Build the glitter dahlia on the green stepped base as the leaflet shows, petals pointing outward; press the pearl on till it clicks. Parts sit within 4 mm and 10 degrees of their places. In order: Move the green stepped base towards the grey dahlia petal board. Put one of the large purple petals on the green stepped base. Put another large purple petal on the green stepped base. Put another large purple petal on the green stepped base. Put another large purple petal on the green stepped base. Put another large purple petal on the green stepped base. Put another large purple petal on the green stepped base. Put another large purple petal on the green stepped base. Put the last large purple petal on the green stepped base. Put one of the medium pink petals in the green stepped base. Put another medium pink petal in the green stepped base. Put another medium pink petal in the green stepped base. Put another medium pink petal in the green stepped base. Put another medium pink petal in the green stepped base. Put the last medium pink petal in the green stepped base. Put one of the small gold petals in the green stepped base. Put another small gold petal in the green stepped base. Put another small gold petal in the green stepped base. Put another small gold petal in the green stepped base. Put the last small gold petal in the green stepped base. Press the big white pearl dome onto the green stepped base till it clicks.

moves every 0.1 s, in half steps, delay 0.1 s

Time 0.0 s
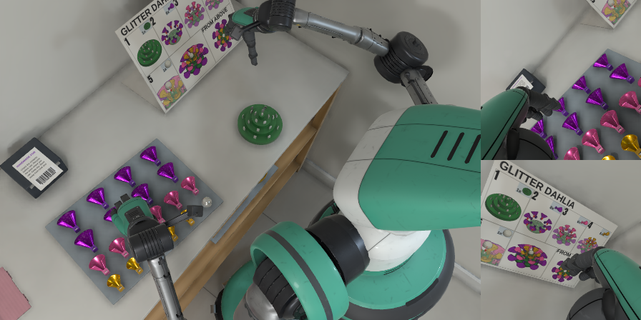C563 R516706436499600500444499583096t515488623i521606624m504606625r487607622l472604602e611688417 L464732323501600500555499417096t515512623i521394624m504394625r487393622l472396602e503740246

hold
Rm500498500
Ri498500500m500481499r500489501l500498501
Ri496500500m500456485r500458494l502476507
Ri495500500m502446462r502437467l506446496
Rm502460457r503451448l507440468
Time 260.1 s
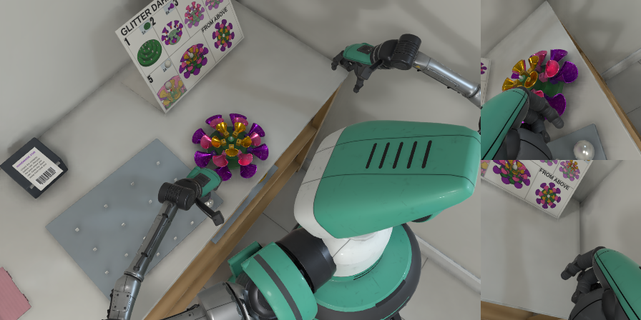C563 R590726431501600500440500580052t515501625i515592626m506543574r490540566l478539559e681706385 L499768355500600500444500417029t515484624i515423625m506456574r490459566l479461559e459706257

hold
L500504500
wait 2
L498502501
L498508501
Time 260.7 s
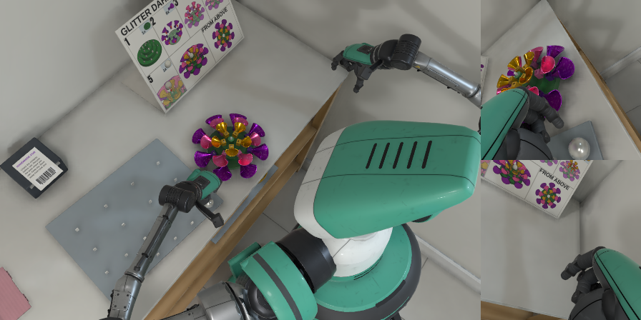C563 R590726430501600500440500580052t515501625i515592626m506543574r490540566l478539559e681706385 L499769355500600500444500417029t515484624i515423625m506456574r490459566l479461559e459706257

L499518503
L501526502
L500532500
L500534500
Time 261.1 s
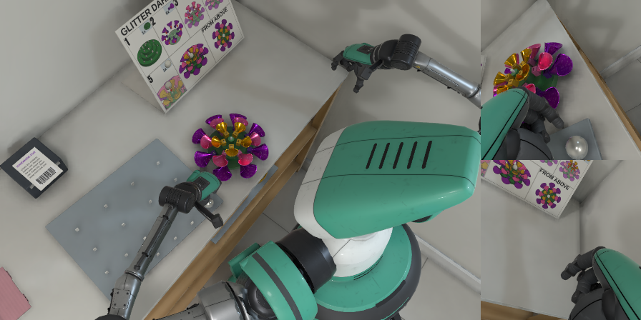C563 R590726430501600500440500580052t515501625i515592626m506543574r490540566l478539559e681706385 L499774355500600500444500417029t515484624i515423625m506456574r490459566l479461559e459707258

L500526500
L500516500
L500508500
hold
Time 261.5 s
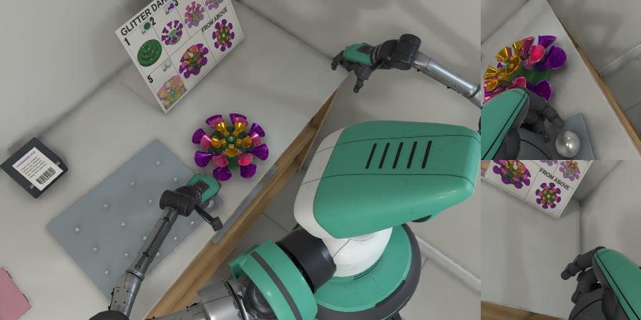C563 R590726430501600500440500580052t515501625i515592626m506543574r490540566l478539559e681706385 L499779355500600500444500417029t515484624i515423625m506456574r490459566l479461559e458708259

hold
hold
Lt500494500i500504500
hold
Li500504500
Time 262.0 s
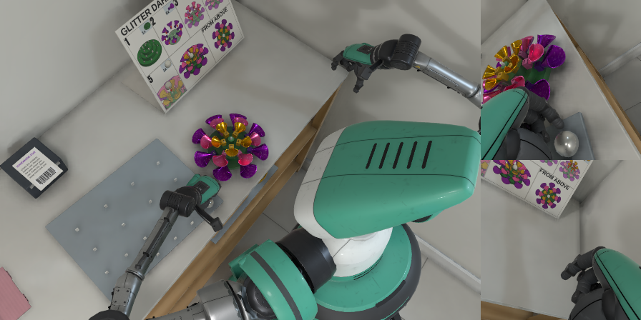C563 R590726430501600500440500580052t515501625i515592626m506543574r490540566l478539559e681706385 L499779355500600500444500417024t515480624i515426625m506456574r490459566l479461559e458708259

Lt500496500i500504500
Lt500496500i500504500
Lt500496500i499504500
Lt500496500i499504500
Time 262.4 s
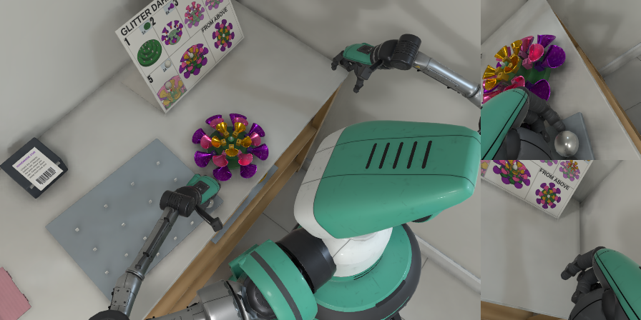C563 R590726430501600500440500580052t515501625i515592626m506543574r490540566l478539559e681706385 L499779355500600500444500417017t515475624i515430625m506456574r490459566l479461559e458708259

Lt500496500i500504500
Lt500495500i500505500
Lt500496499i501504499
Lt501488496i502513496m500500498r500500498l500500498
Lt502480493i503520493m500500497r500500497
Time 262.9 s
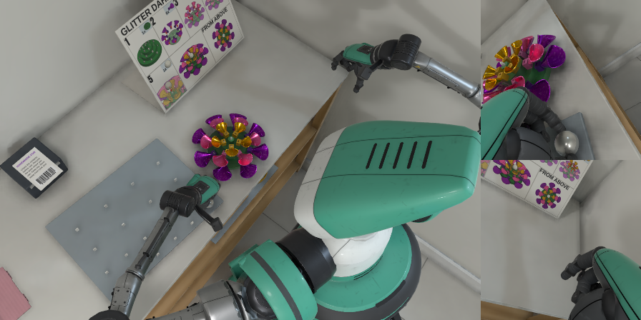C563 R590726430501600500440500580052t515501625i515592626m506543574r490540566l478539559e681706385 L499779355500600500444500417013t515473625i515432625m506456574r490459566l479461559e458708259

Lt502478493i503521493m500500497l501500497
Lm500500497r500500497
Lm500500497r500500497l501499498
Lm500500497l501499498
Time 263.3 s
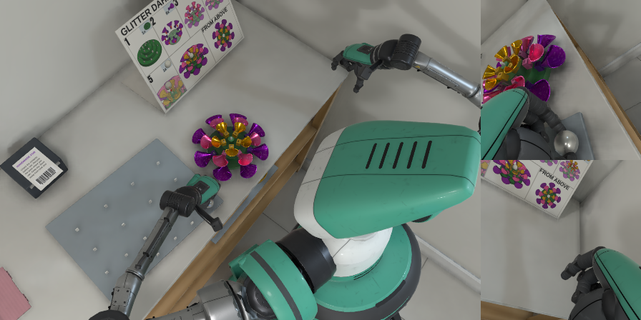C563 R590726430501600500440500580052t515501625i515592626m506543574r490540566l478539559e681706385 L499779355500600500444500417011t515471624i515434625m506456570r490459562l479461556e458708259

Lm500500497r500500497l500500498
L500490500m500500497l500500498
L500476500m500500497r499499497l500500498
L500456500
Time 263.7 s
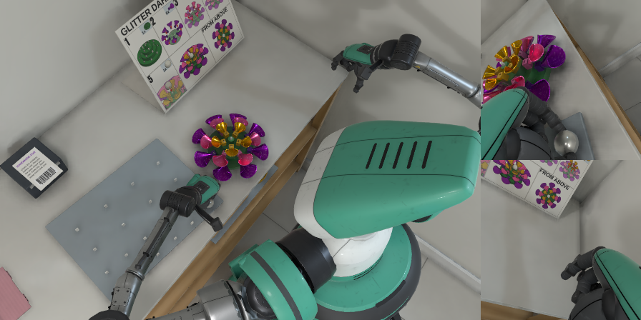C563 R590726430501600500440500580052t515501625i515592626m506543574r490540566l478539559e681706385 L499778355500600500444500417011t515471624i515434625m506456566r491459559l479460553e459707259

L499436498m500499498l500499498
L501422502e503482492
L504416509499500498500m500499498r500499499e499474503
L509426529
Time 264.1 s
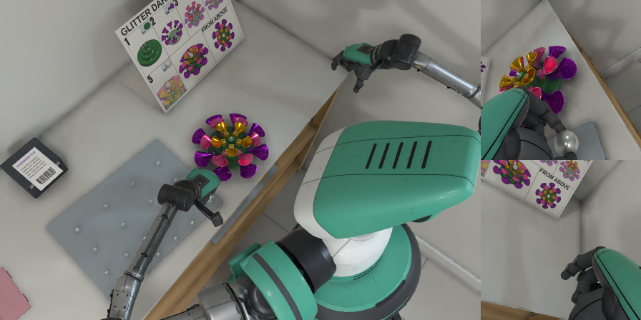C563 R590726430501600500440500580052t515501625i515592626m506543574r490540566l478539559e680706385 L499764355500600500444500417012t515471624i515434625m506455564r490459557l478459551e459704257

L516444557
L527466585
L534484608
L538496622e495458639
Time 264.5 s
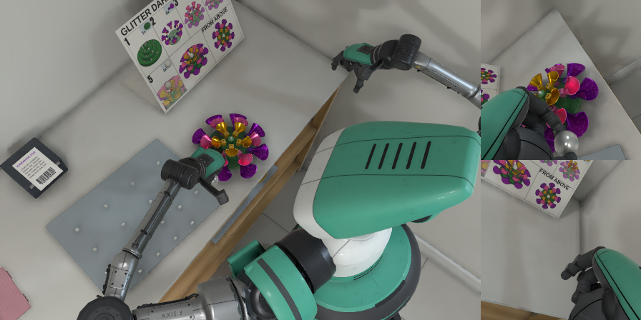C563 R590726430501600500440500580052t515501625i515592626m506543574r490540566l478539559e680706385 L503754368500600499444500417012t515471624i515434625m506455562r490458556l478459551e456695276

L540500625e509466640
L537502615e517476625
L534506599e522494602
L524510573e519500573
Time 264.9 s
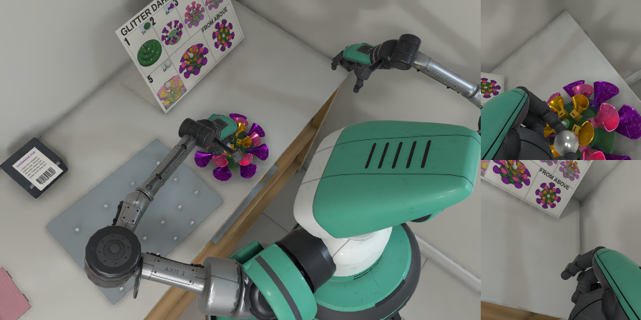C563 R590726431501600500440500580052t515501625i515592626m506543574r490540566l478539559e680706385 L511754393500600499444499417012t515471624i515434625m506455562r490458556l478459551e459690303

L513516541
L503518516
L500520504
L498518501
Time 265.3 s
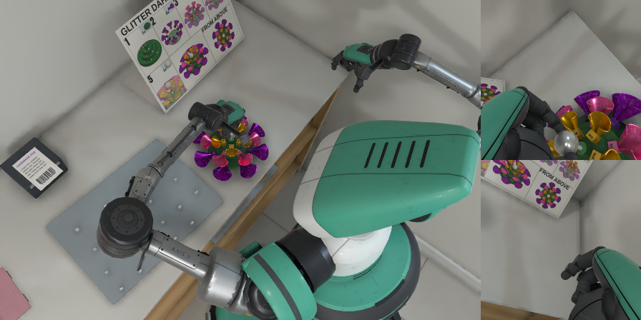C563 R590726431501600500440500580052t515501625i515592626m506543574r490540566l478539559e680707385 L514757401500600499444500417012t515471624i515434625m506455562r490458556l478459551e461692309

L498512501502498499500
L500506500
hold
hold
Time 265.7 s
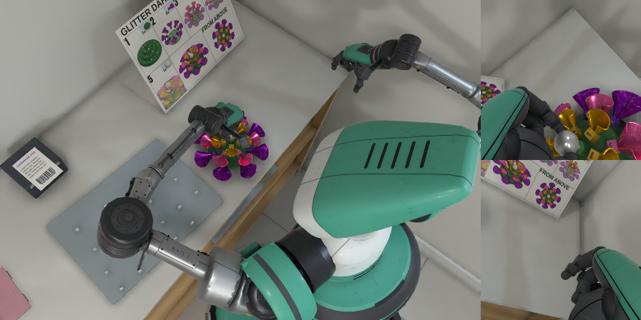C563 R590726431501600500440500580052t515501625i515592626m506543574r490540566l478539559e680707385 L514759401501600500445500417012t515471624i515434625m506455562r490458556l478459551e461692309

hold
L500504500
L500508500
L500510500
L500508500
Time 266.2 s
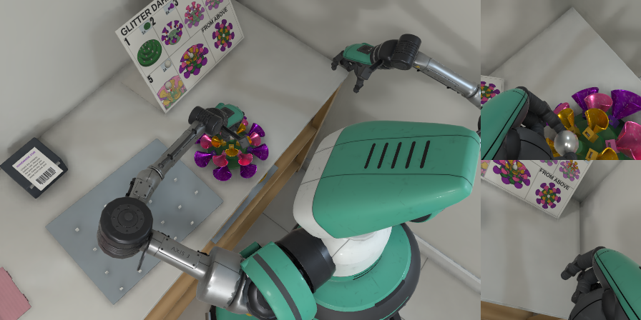C563 R590726431501600500440500580052t515501625i515592626m506543574r490540566l478539559e680707385 L514760401501600500445500417012t515471624i515434625m506455562r490458556l478459551e461693309

L502510499
L502510499
L500512500
L500510500
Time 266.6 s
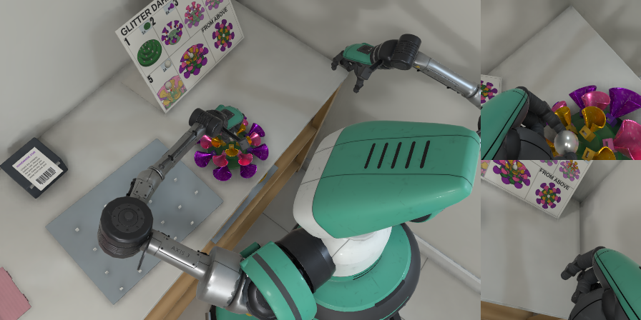C563 R590726430501600500440500580052t515501625i515592626m506543574r490540566l478539559e680707385 L514763401501600500445500417012t515471624i515434625m506455562r490458556l478459551e461694309

L500512500
L499512498
L499512498
L499508498
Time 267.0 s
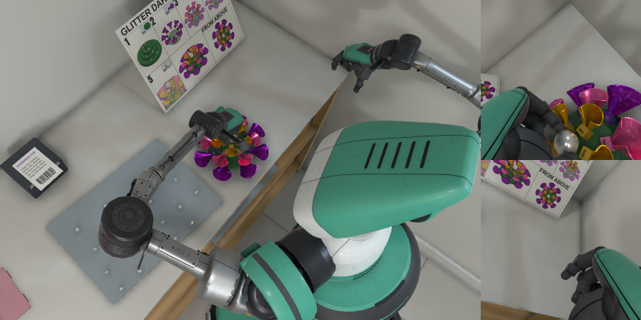C563 R590726431501600500440500580052t515501625i515592626m506543574r490540566l478539559e680707385 L514765401501600500445501417012t515471624i515434625m506455562r490458556l478459551e460695310

L499508498
hold
hold
L499502498t502484495i502516495r500499499l500499500
L499500498t502487497i502513497e503490501
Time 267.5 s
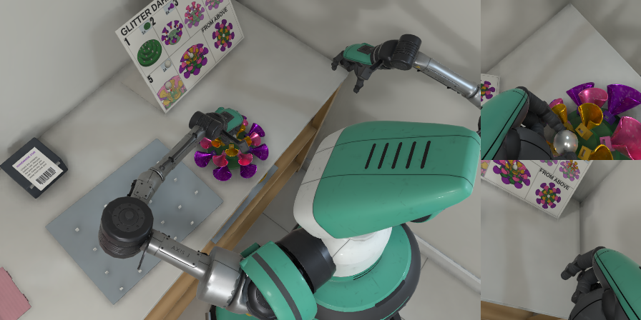C563 R590726430501600500440500580052t515501625i515592626m506543574r490540566l478539559e680707385 L514765401501600500445501417012t515471624i515433625m506455562r490458556l478459551e460695310

L499496498t502490498i502511498e503492501
L499492498t502492498i502509498
L500490500t501493498i501509498
L502488499t501494499i501508498
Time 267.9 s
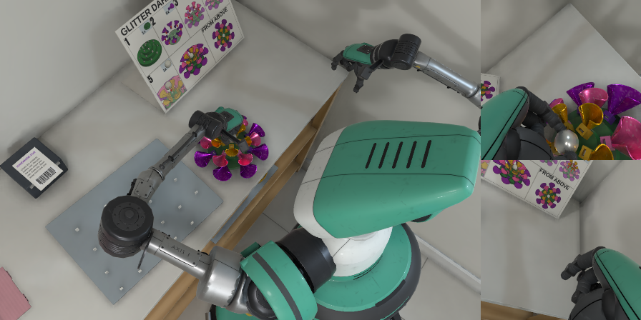C563 R590726431501600500440500580052t515501625i515592626m506543574r490540566l478539559e680706385 L514765401501600500445500417013t516471624i515432626m506455562r490457556l478458551e461694310

L502488499t501495499m500500501
Li500507499r500500501
Lm500500502l501501501
Lt501495499
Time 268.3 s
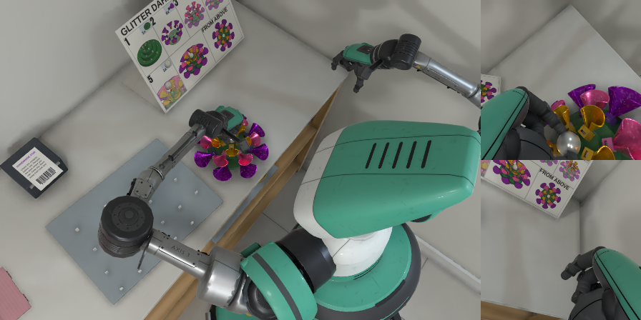C563 R590726430501600500440500580052t515501625i515592626m506543574r490540566l478539559e680706385 L514763401501600500445501417013t516472624i515433626m506455564r490457557l478459551e461693309

Li501506499
L499494498t500498500i500502500m500500499l500499500
L499488498t500501500i500499500
L503474496t500502500i500499500l500499499
L506458493t500503500i500498500
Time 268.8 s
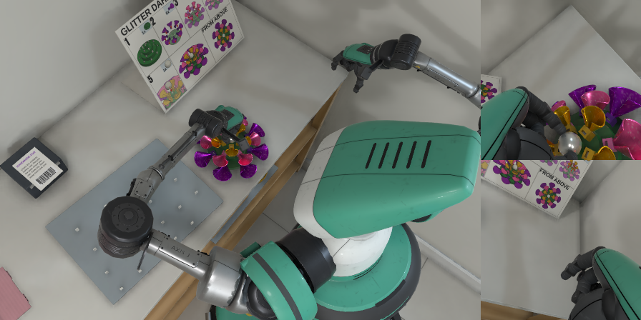C563 R590726431501600500440500580052t515501625i515592626m506543574r490540566l478539559e680706385 L514762401501600500445501417013t516472624i515432626m506455563r490457557l478458552e461693309

L509438487t500507500i500494500m500500502r500502502l500501501
Re500500500 L515426480t500507500i500494500m500502507r500502504l501503503e503466479
L519424475m500502508r500501503l501502506e506462480
L519432475m500501507r500501506l500500504e503470479
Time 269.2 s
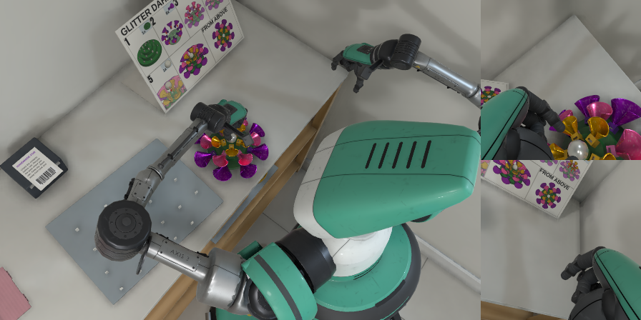C563 R590726430501600500440500580052t515501625i515592626m506543574r490540566l478539559e680706385 L516749398501600500445501416022t516479624i515426626m506457568r490459560l479460553e461686305

L515450480m500499504l500500503e501484484
L509466487t499501500m500499503r500500504l500500502e501486488
L506488493r500500502
Ll500500502
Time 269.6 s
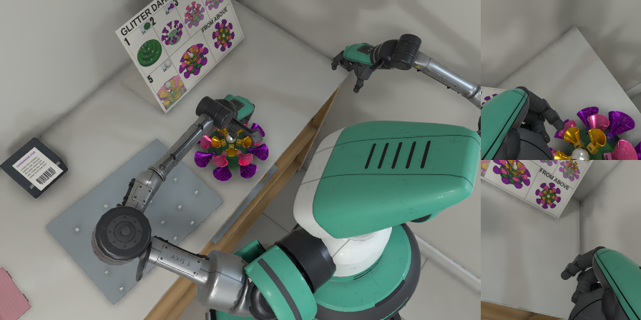C563 R590726430501600500440500580052t515501625i515592626m506543574r490540566l478539560e681706385 L519740394500600500445501417024t515480624i515425626m507456574r490460565l478460558e461683302

hold
hold
L499498498l501501501
L499498498
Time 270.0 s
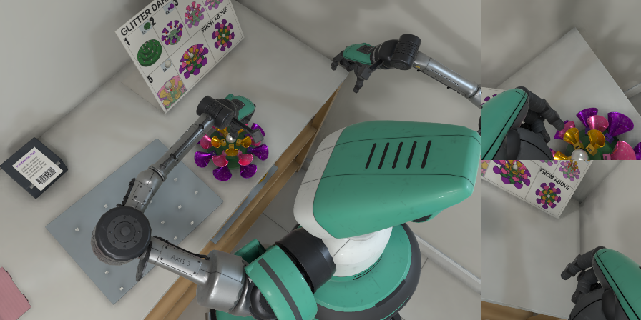C563 R590726431501600500440500580052t515501625i515592626m506543574r490540566l478539559e681706385 L519739394501600500445500417025t515481624i515425626m507456574r490460566l478460560e461684302

hold
hold
hold
hold
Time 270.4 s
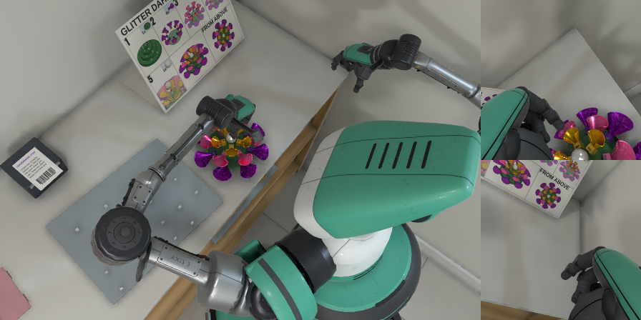C563 R590726430501600500440500580052t515501625i515592626m506543574r490540566l478539559e681706385 L519739394501600500445500417025t515481624i515425626m507456574r490460566l479461560e461684302

hold
hold
hold
hold
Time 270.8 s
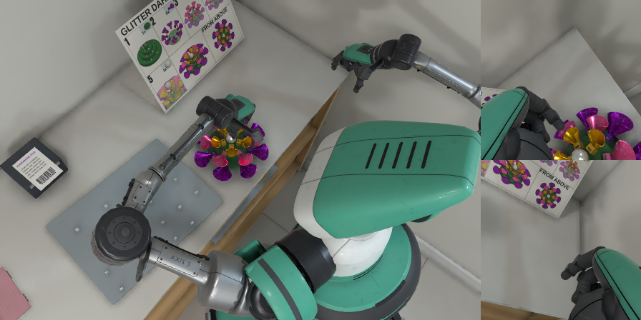C563 R590726430501600500440500580052t515501625i515592626m506543574r490540566l478539559e681706385 L519739394501600500445500417025t515481624i515425626m507456574r490460566l479461560e461684302

done
